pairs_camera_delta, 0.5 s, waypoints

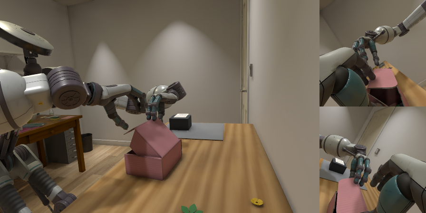R -96 34 691, 39 73 57, 55 -68 49, 61, tips 22 17 153, 30 98 155, 6 99 155. L -20 59 848, -20 87 -45, 36 49 80, 57, tips 22 -21 153, 31 -99 155, 6 -97 155. Base. Camera 351, -6 -99 -16

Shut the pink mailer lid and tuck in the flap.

R: position x=+1 y=+0 z=+17 rotation rx=-1.3 ry=+17.1 rz=+9.1 grip=+1 thumb thumb_x=+0 thumb_y=+0 thumb_z=+0 index index_x=+0 index_y=+0 index_z=+0 middle middle_x=+0 middle_y=+0 middle_z=+0 | L: position x=+0 y=+1 z=+0 rotation rx=+0.1 ry=-0.1 rz=-0.1 grip=-15 thumb thumb_x=-1 thumb_y=-3 thumb_z=-1 index index_x=+0 index_y=+3 index_z=+0 middle middle_x=+0 middle_y=+1 middle_z=+0 | base forward=+0 left=+0 turn_left=+0.0
